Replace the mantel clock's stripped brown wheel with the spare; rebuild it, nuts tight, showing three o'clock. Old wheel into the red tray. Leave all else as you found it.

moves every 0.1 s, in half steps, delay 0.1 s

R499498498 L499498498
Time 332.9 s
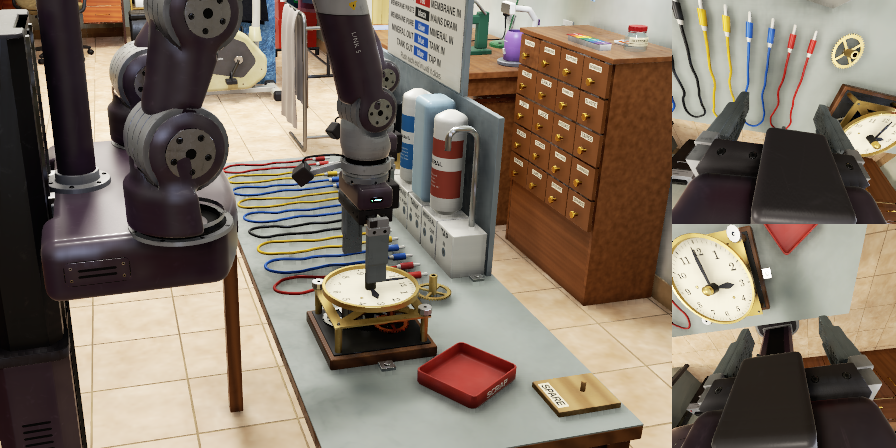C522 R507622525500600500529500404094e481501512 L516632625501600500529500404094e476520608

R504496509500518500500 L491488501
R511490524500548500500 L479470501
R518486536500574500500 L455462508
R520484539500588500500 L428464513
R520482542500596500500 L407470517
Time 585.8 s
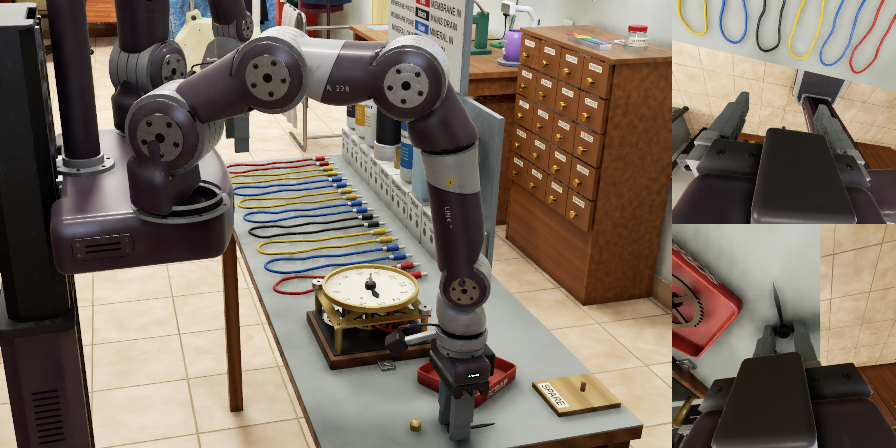C522 R538672495500600500525500403028e517548499 L447616656500600500528500404094e430498627

hold
R497498499500500500472
hold
hold
hold
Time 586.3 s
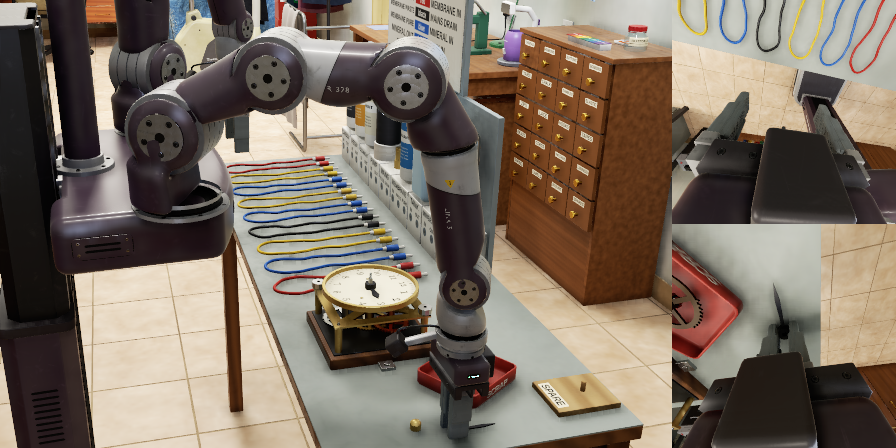C522 R539672495500600500525500403016e518548499 L447616656500600500528500404094e430498627

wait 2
R500474500
R497450502
R490434518
R482432538
R475436564
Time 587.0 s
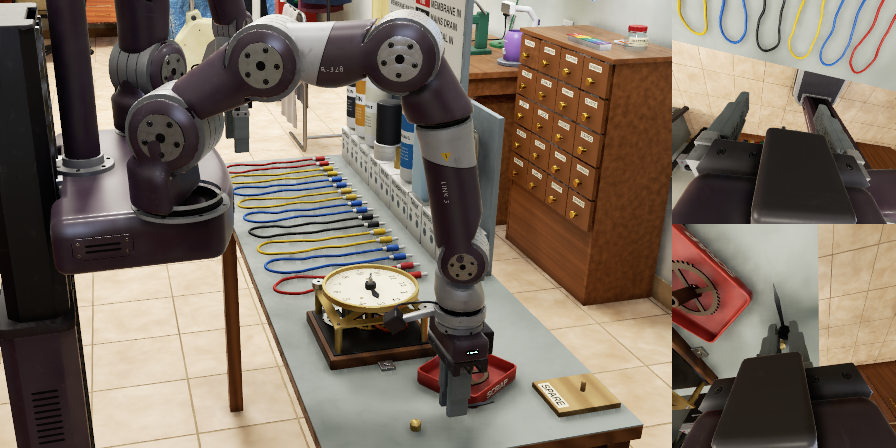C522 R537662498501600500525500403016e515540500 L447616656500600500528500404094e430498627

R465440582
R460442593
R458442594
R457446596
R457450596
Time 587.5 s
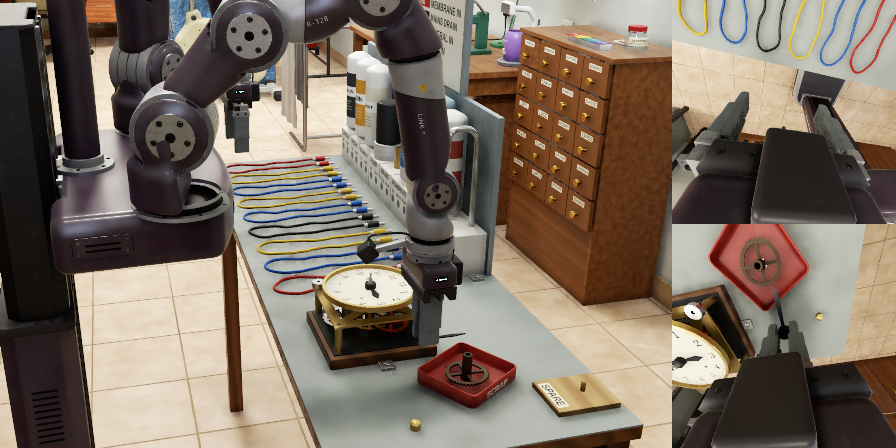C522 R529646520501600499525499403016e508524516 L447616657500600500528500404094e430498627

R457458599
R456464602
R455476603
R455484603
R460494593
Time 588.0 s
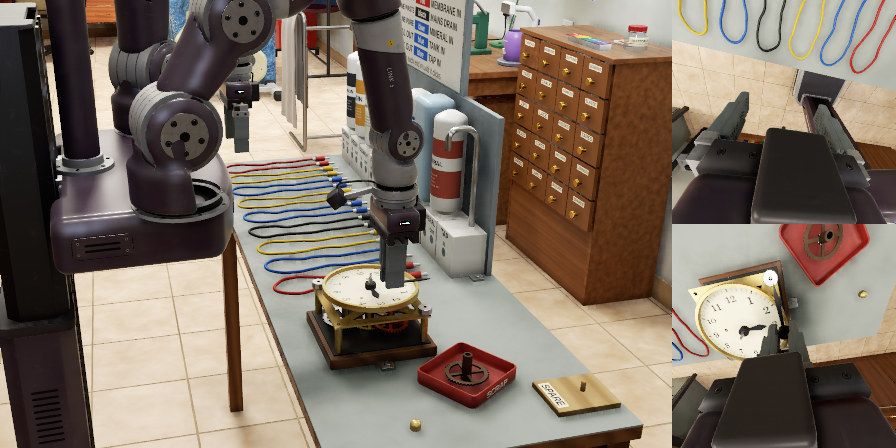C522 R517638546501600499525499403016e496515534 L447616657500600500528500404094e430498627

R467502578
R478510550
R487514528
R494510509
hold
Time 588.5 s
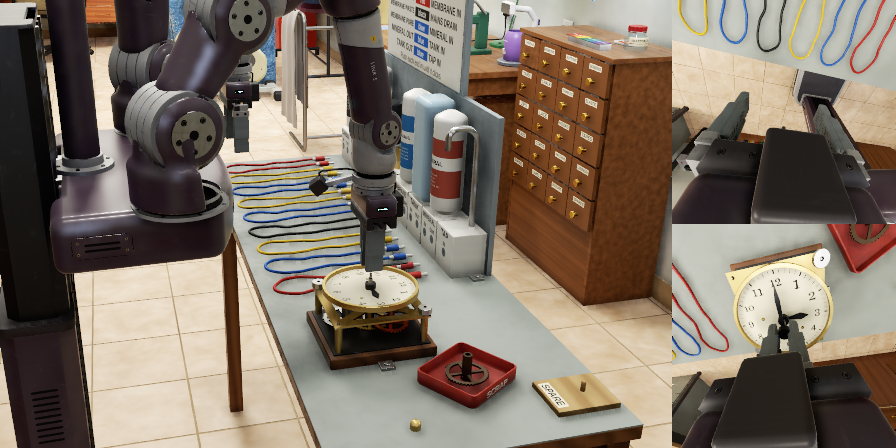C522 R511639561500600500525500403016e491517546 L447616657500600500528500404094e430498627

hold
R499510498
R498520497
R498522497
R499516498
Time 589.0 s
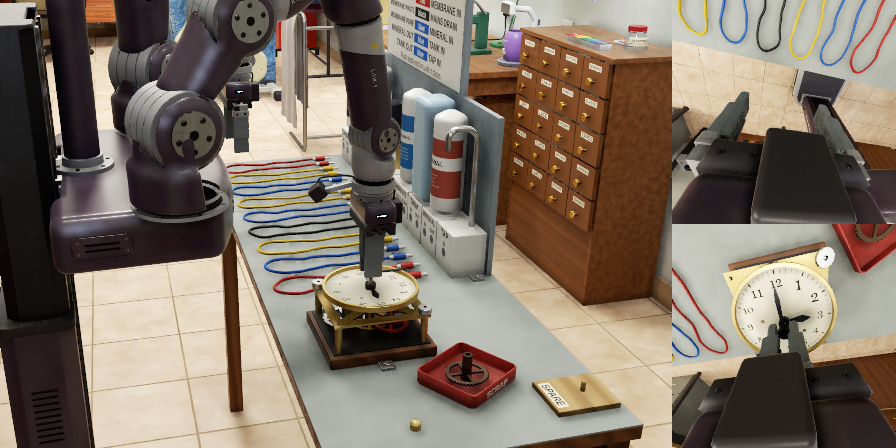C522 R511642561500600500525500403016e493519547 L447616657500600500528500404094e430498628

R499508498
hold
hold
R499500498
hold
R499506498
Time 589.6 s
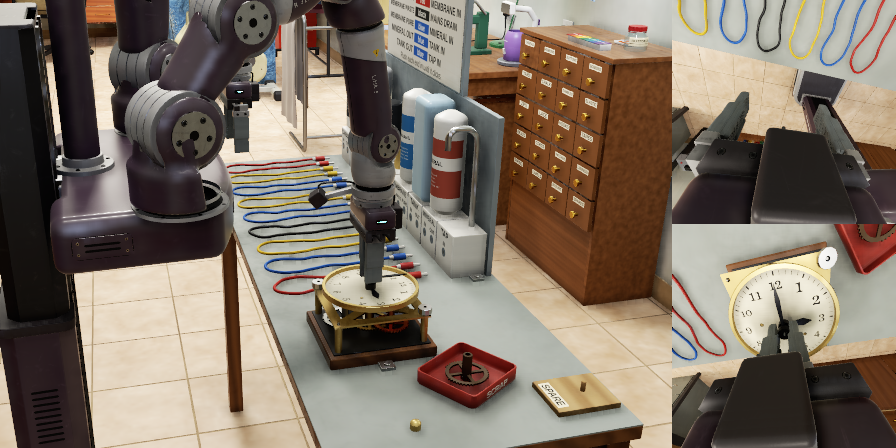C522 R511644561500600500525500403016e494521548 L447616657500600500528500404094e430498628

R499512498
hold
R499502498
hold
hold
R499500498
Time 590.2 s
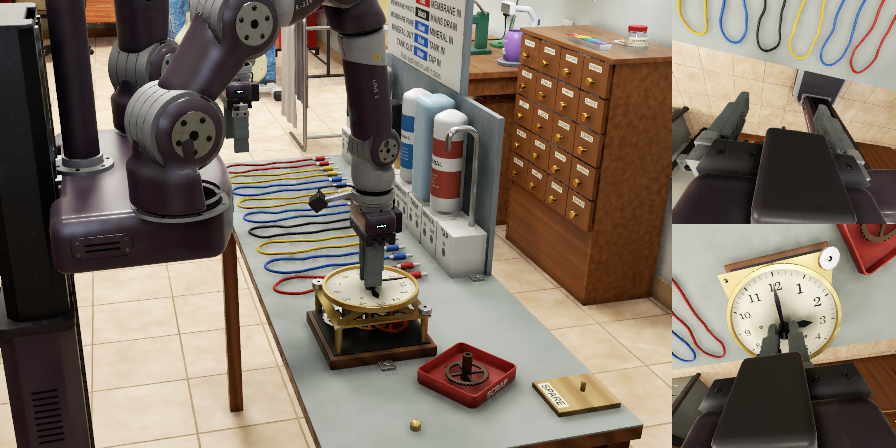C522 R511646561500600500525500403016e495522549 L447616657500600500528500404094e430498628

R499498498500500500515
R499498498500500500512
hold
hold
R499494498
R499478498
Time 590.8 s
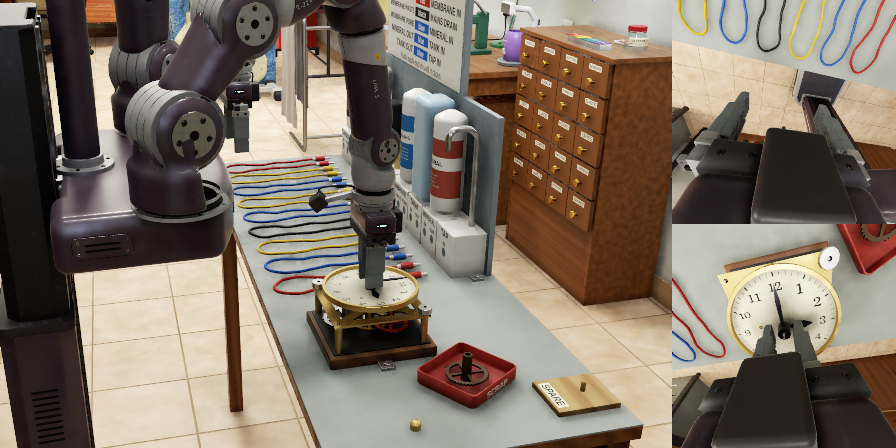C522 R511646561500600500525500403028e495522549 L447616657500600500528500404094e430498627

R500462496500498500497
R501460480500492500500
R506468458500484500500
R514488429500470500500
R520506409500456500500e535498447 Le499500498
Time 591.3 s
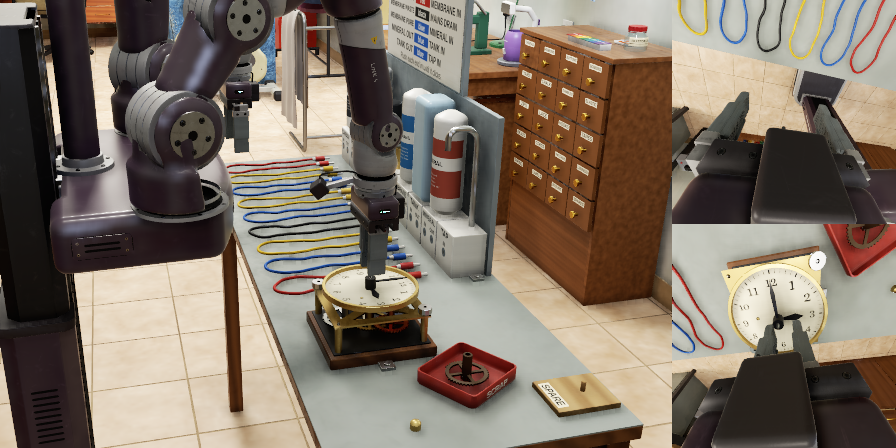C522 R512638557500600500531500405025e492516544 L447616657500600500528500404094e430498628

R520520399498446501500
R520526399498442501500
R519534400499438498500
R520536402499434498500
R518540403499432498500
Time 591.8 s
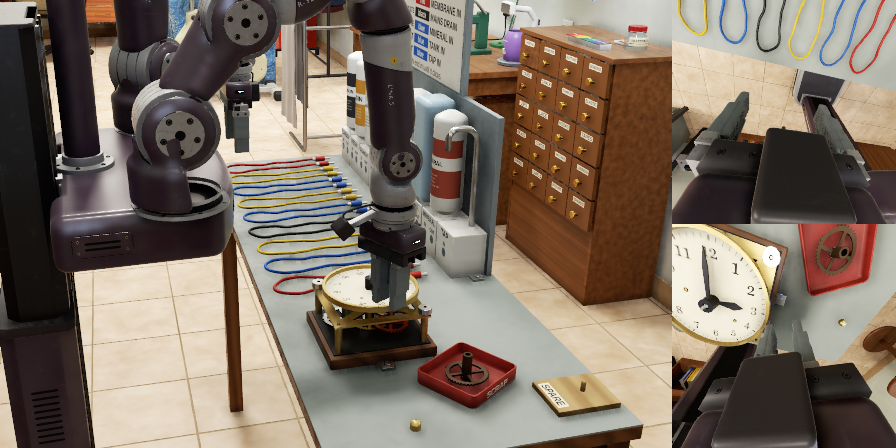C522 R518643532500600501571501430025e502519528 L447616657500600500528500404094e430498627

R519542404499432498500
R519542404500434500500
R521540408500436500500e522542424
R520534420501440497500e513538435
R514528436501444497500e507530448
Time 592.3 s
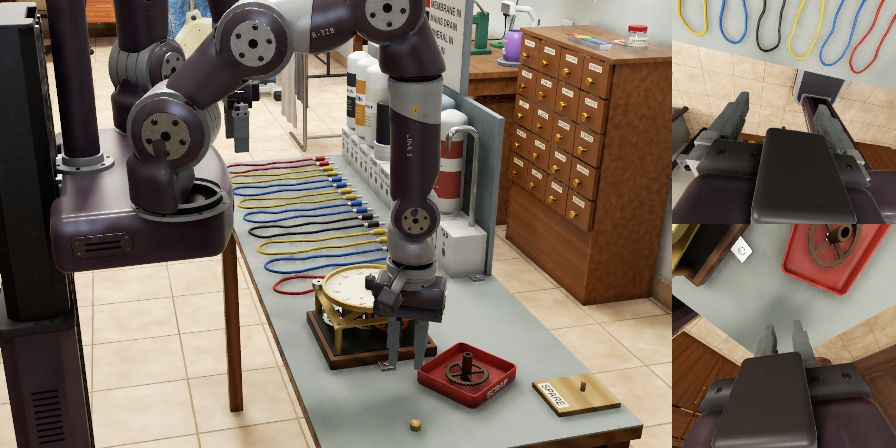C522 R523655507499600500598501483025e511529508 L447616657500600500528500404094e430499627

R509518454499448498500e503522465 Le500500500
R503512472500456500500
R501504487500474500500
hold
hold
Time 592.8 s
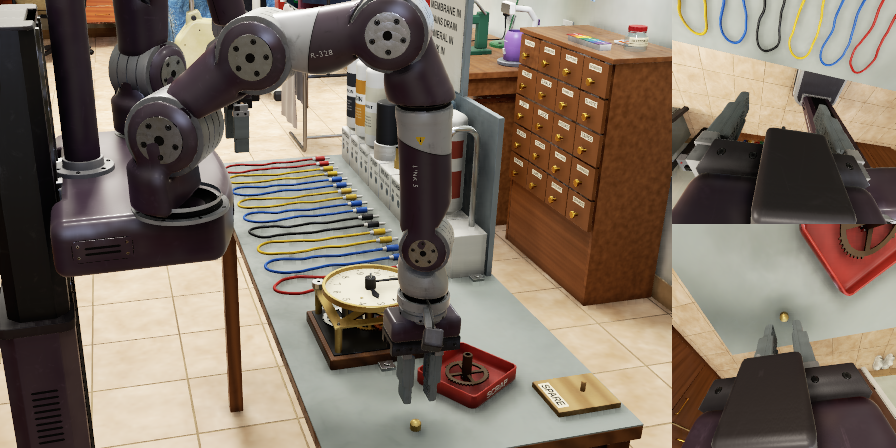C522 R525659497499600500597500523025e512534499 L447616656500600500528500404094e430499626

hold
R497518499
R499538498
R500548500
R500548500
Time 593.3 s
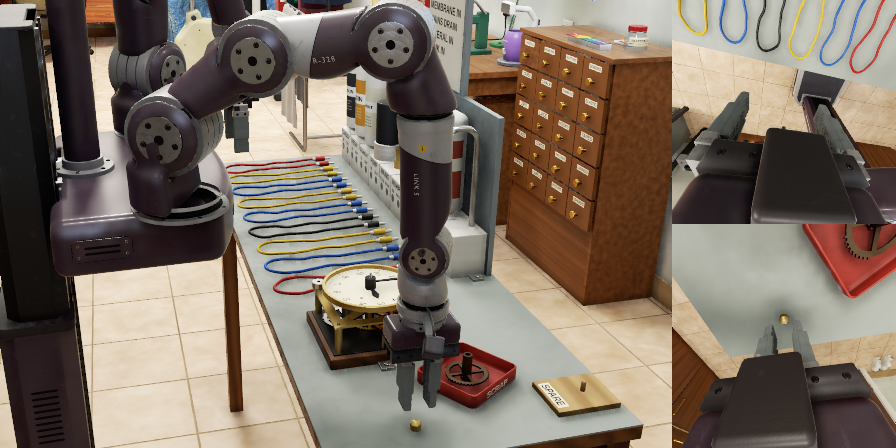C522 R525663497499600500597500523025e513538499 L447616656500600500528500404094e430499626

R498536501
R497522499
R497508499
hold
hold
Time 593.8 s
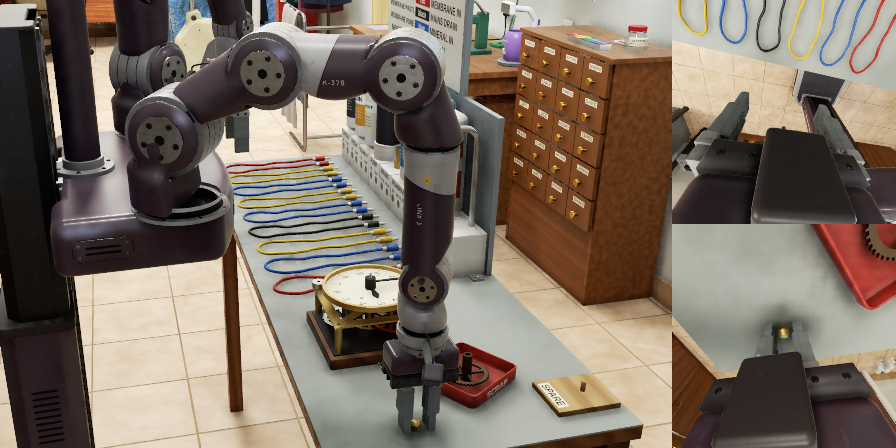C522 R525672497499600500597501523025e516546499 L447616656500600500528500404094e430499626

R498498501499500498475
hold
hold
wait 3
R499478498
R498456501500498500500
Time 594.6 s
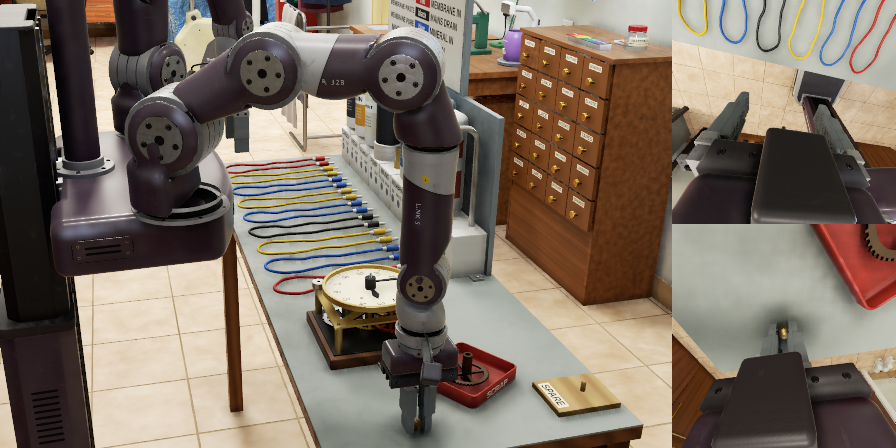C522 R525672497500600500597500523014e516545499 L447616656500600500528500404094e430499626

R495444518500494500500
R488442541500486500500
R483442566501470502500
R480444584501456502500
R477446593501446502500
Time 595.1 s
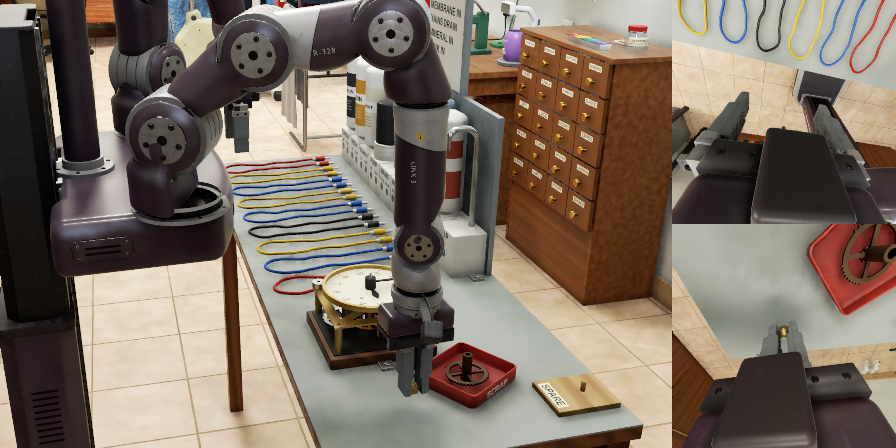C522 R524659504501600500594499534014e512533506 L447616656500600500528500404094e430499626

R477446593500442500500
R477448593500436500500
R478450595501432502500
R477456598501432502500
R474464600501432502500
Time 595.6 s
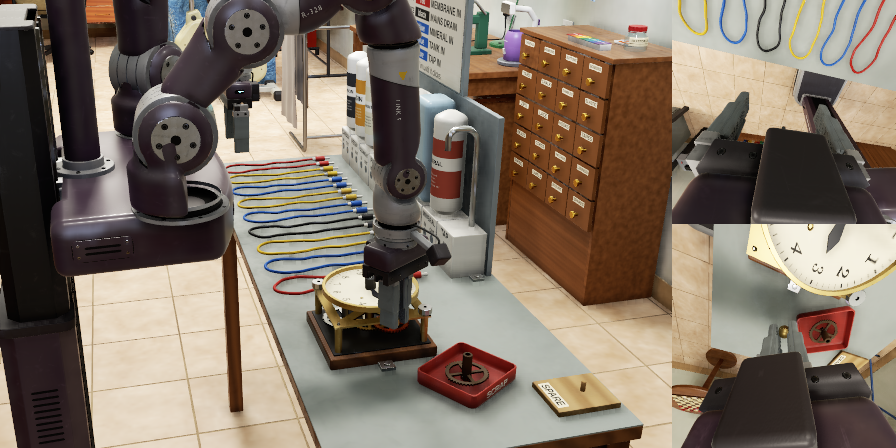C522 R518645529501600499563500578014e503520526 L447616657500600500528500404094e430499626

R475468602501432502500
R477472601501434502500
R479482590503438501500
R483494573503440501500
R488506544503448501500
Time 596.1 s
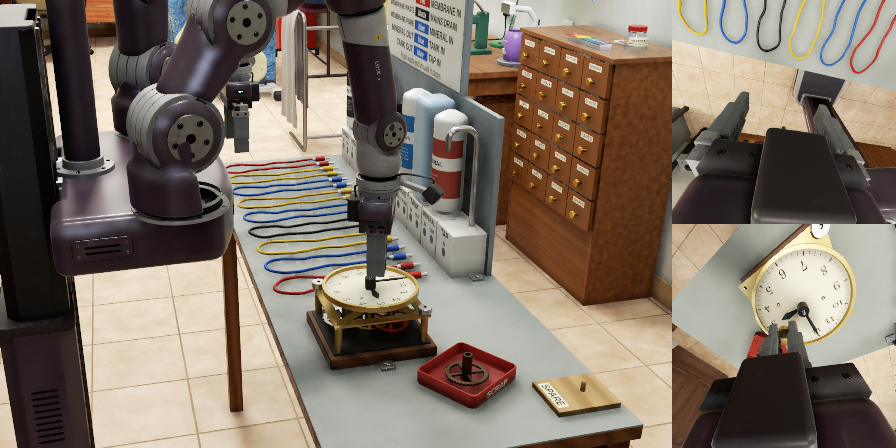C522 R513637554501600499509501600014e492515542 L447616657500600500528500404094e430499626

R494512520503456501500
R497510507501474502500
hold
hold
R499498498502500499500
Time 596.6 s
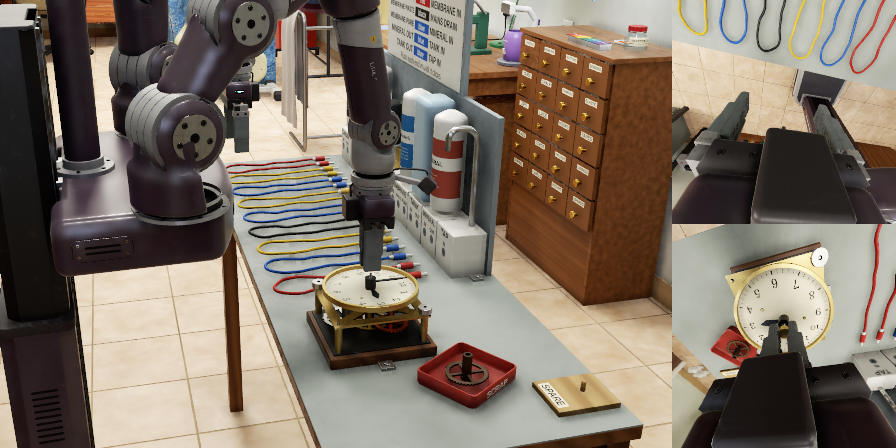C522 R511639561500600499478500598014e491517547 L447616657500600500528500404094e430499626

hold
hold
R501504497
R501510497
R501512497
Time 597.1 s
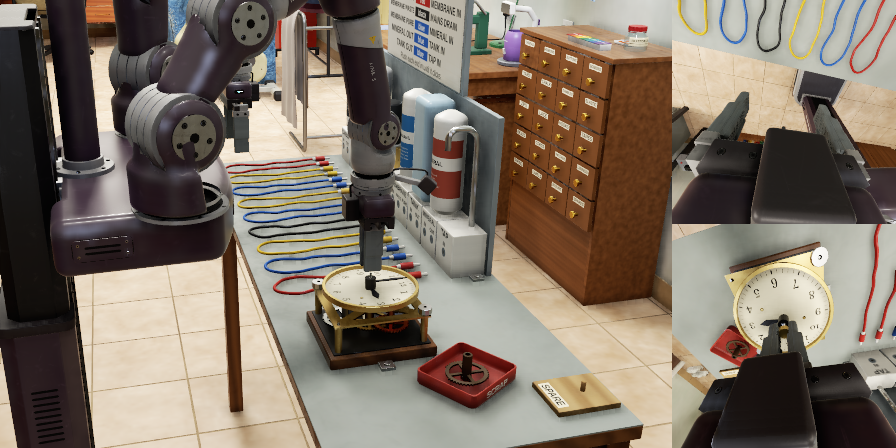C522 R511640561500600500478500598014e492517547 L447616657500600500528500404094e430499626

R499508498
R498504497
hold
R499500498
hold
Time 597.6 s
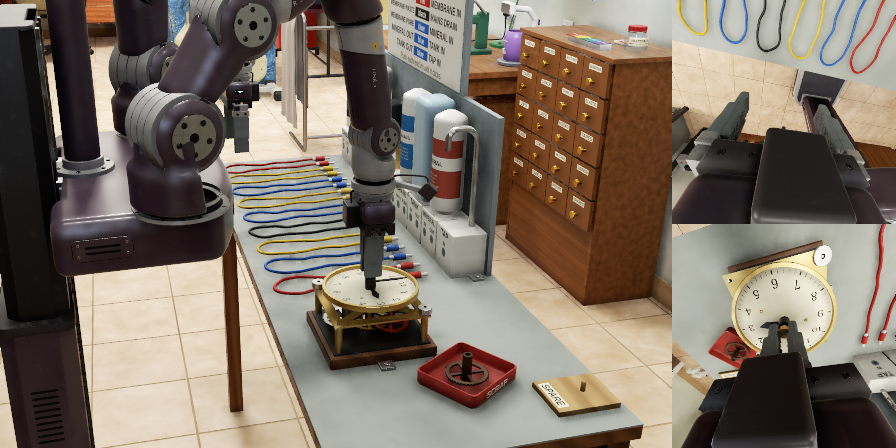C522 R511642560500600500478500598014e493519547 L447616657500600500528500404094e430499626

hold
R499502498
R499506498500508500500
R499506498500546500500
R499502498500588500500
R499502498500610500500
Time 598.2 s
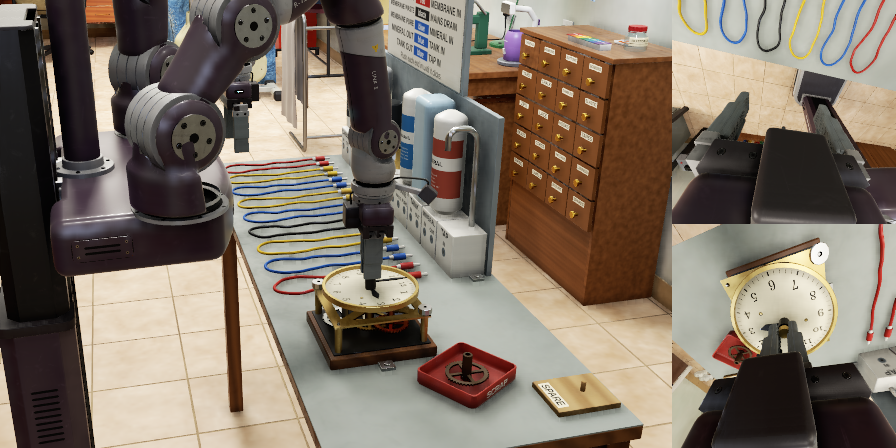C522 R511643560500600500492500600014e493519548 L447616657500600500528500404094e430499626

R499502498500618500500
R499502498500618500500
R499502498500618500500
R499502498500618500500
R499502498500618500500
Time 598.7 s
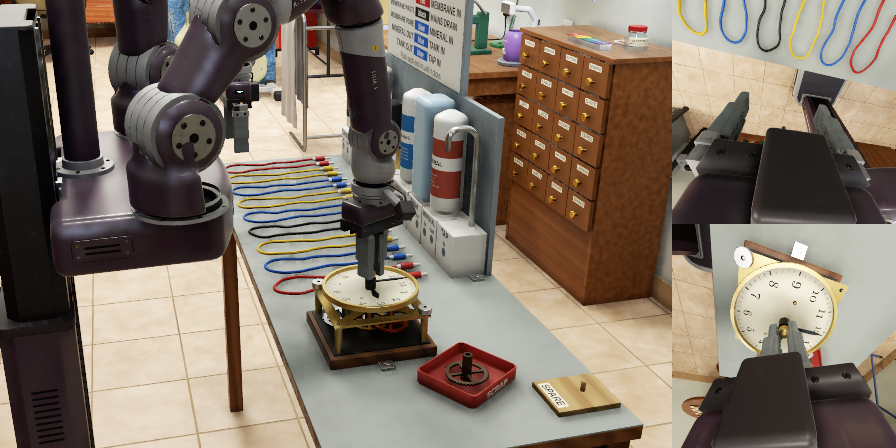C522 R511643560500600500581500558014e493519547 L447616657500600500528500404094e430499627

R499502498500616500500
R499502498500616500500
R499502498500616500500
R499502498500616500500
R499502498500618500500
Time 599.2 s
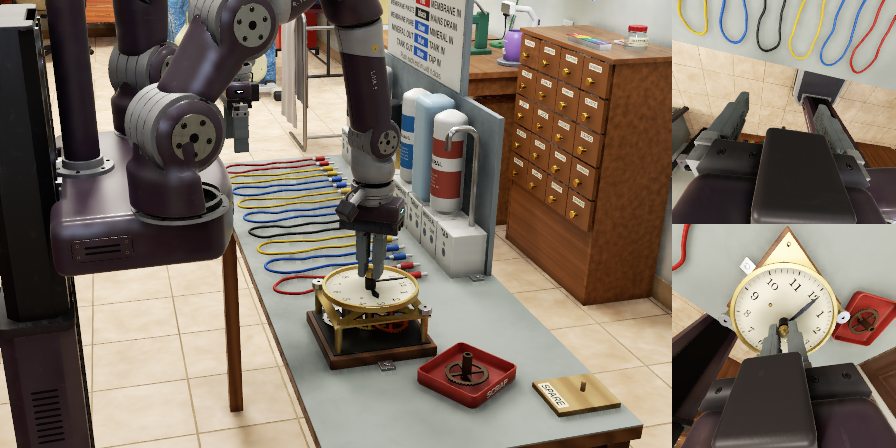C522 R511643560500600500591500458014e493519547 L447616657500600500528500404094e430499627

R499502498500618500500
R499502498500618500500
R499502498500616500500
R499502498500616500500
R499502498500618500500
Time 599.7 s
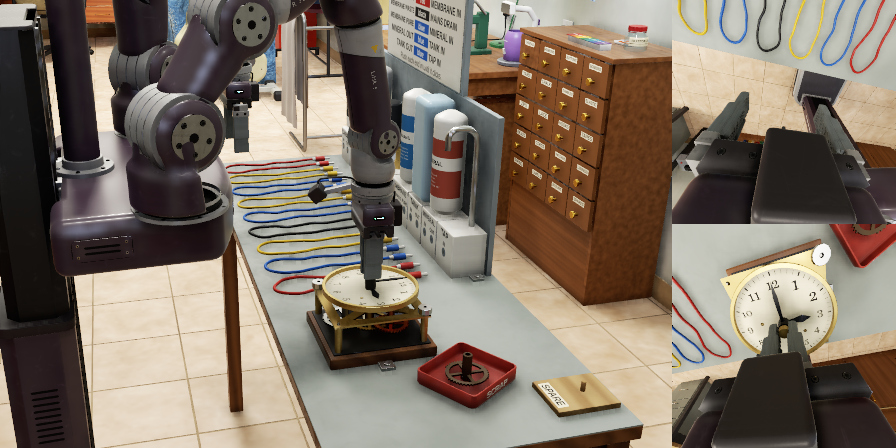C522 R511643560500600500508500400014e493520547 L447616657500600500528500404094e430499626

R499502498500618500500e505500504
R499502498500618500500
R499500498500618500500
R499500498500616500500
R499500498500616500500
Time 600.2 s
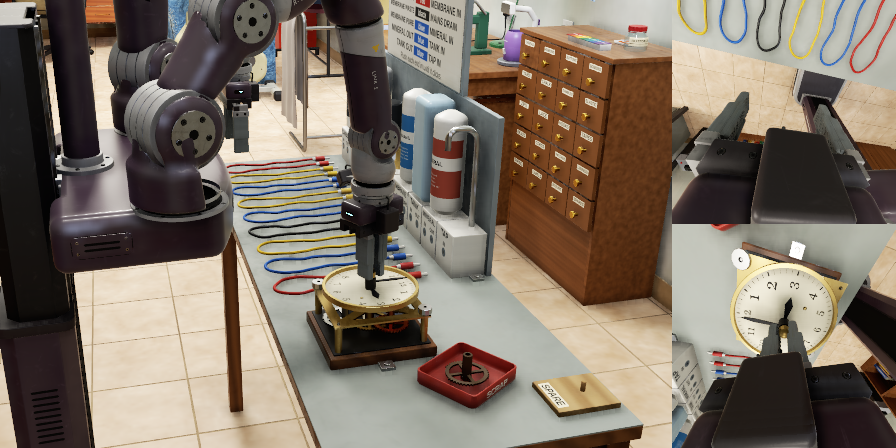C522 R511643560500600500423500436014e493519548 L447616657500600500528500404094e430498627

R499500498500616500500
R499500498500616500500
R499500498500610500500
R499500498500568500500
R499500498500526500500
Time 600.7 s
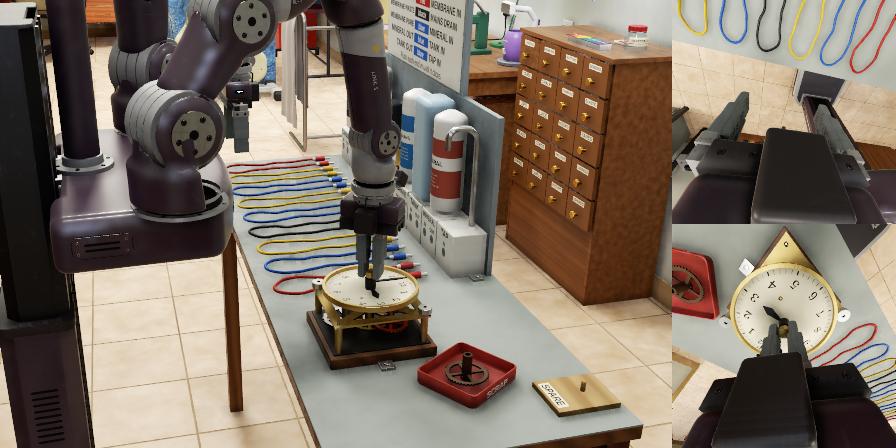C522 R511643560500600500410500543014e493520548 L447616657500600500528500404094e430498627

hold
hold
R499500498500500500515
R499500498500500500508
hold
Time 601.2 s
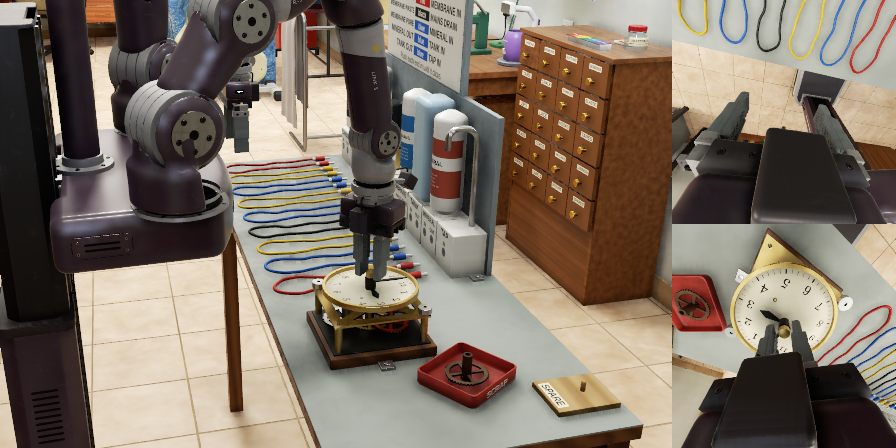C522 R511643560500600500416500554028e493520548 L447616657500600500528500404094e430498627

hold
R499500498500492500500
R499500498500454500500
R499498498500410500500
R499498498500388500500
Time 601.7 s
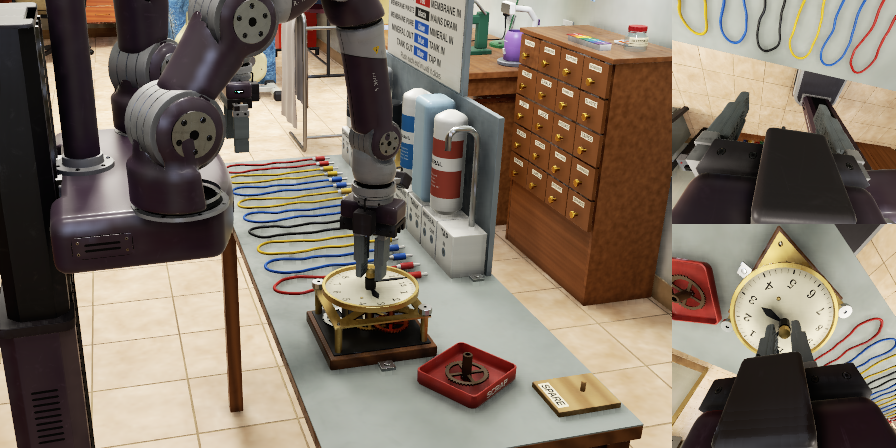C522 R511643561500600500409500542022e494520548 L447616657500600500528500404094e430498627

R498498497500384500500
R498498497500384500500
R499498498503384501500
R499498498501384502500
R499498498500384500500
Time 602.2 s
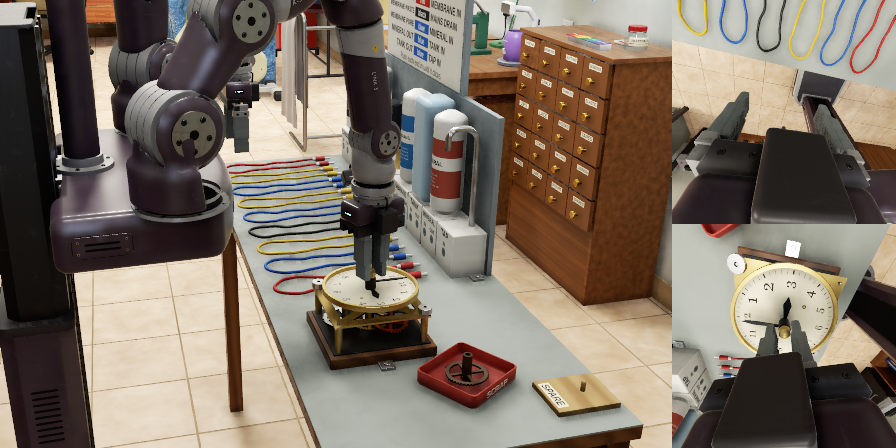C522 R511643560500600500424500435022e493520548 L447616657500600500528500404094e430498627

R499498498500384500500
R499498498500386500500
R499498498500384500500
R499498498500384500500
R499500498501384502500
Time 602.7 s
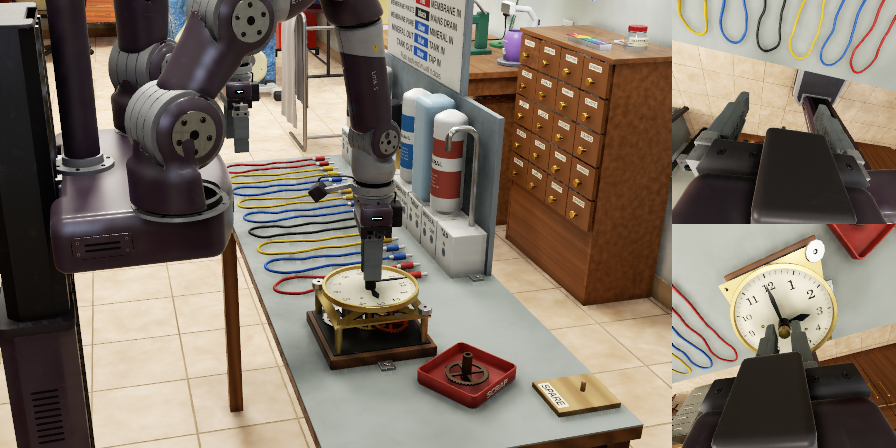C522 R511643560500600500520500402022e493520548 L447616657500600500528500404094e430498627

R499500498501386502500
R499498498500384500500
R499498498500382500500
R496498498500384500500
R498498497500384500500
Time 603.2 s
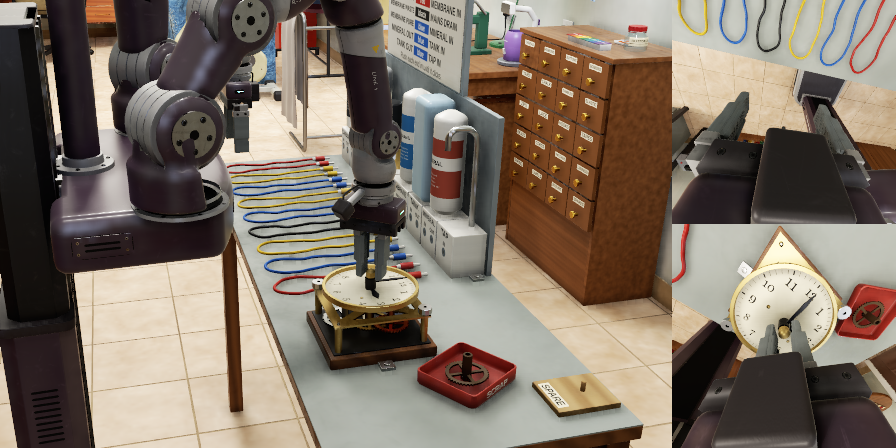C522 R511643561500600500595500470022e493520548 L447616657500600500528500404094e430498627

R499498498500386500500
R499498498500386500500
R499498498500384500500
R499498498501382502500
R499500498501384502500
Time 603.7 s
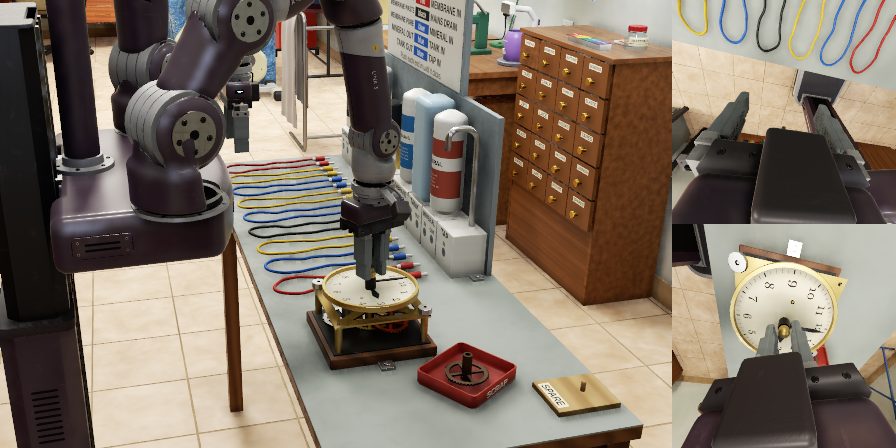C522 R511643561500600499573500568022e493520548 L447616657500600500528500404094e430498627

R499500498502386499500e507498503 Le499500498
R499498498502384499500
R499498498502390499478
R498498497500430500500
R499498498
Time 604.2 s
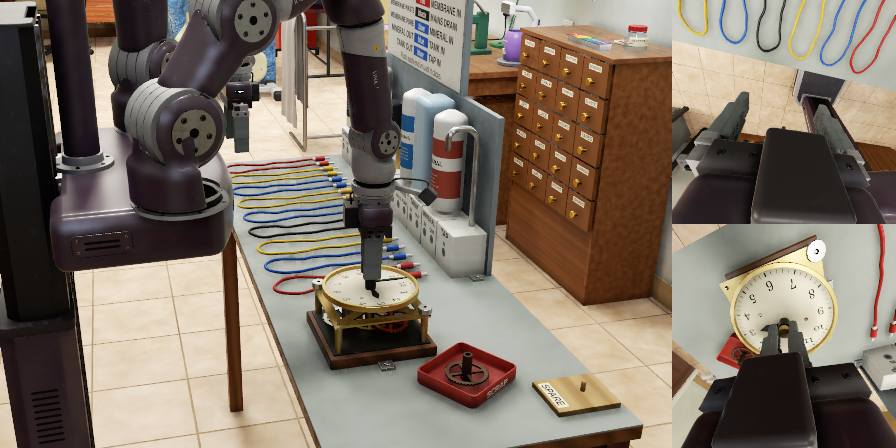C522 R511643560500600500483500598015e494519548 L447616657500600500528500404094e430499627

R499498498500496500500
R499498498500508500500
R499498498500548500500
R499498498500590500500
R499498498500612500500
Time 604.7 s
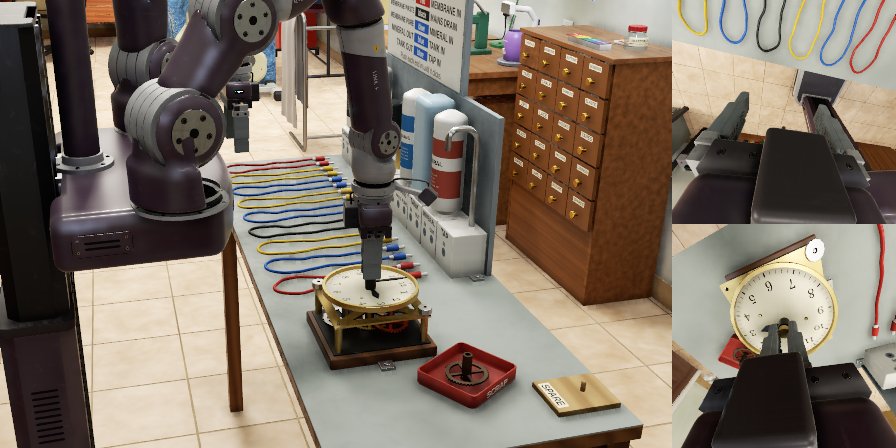C522 R511643560500600500501500600014e494519548 L447616657500600500528500404094e430499627

R499498498500616500500
R499498498500616500500
R499498498499616498500
R499498498499618498500
R499498498500616500500
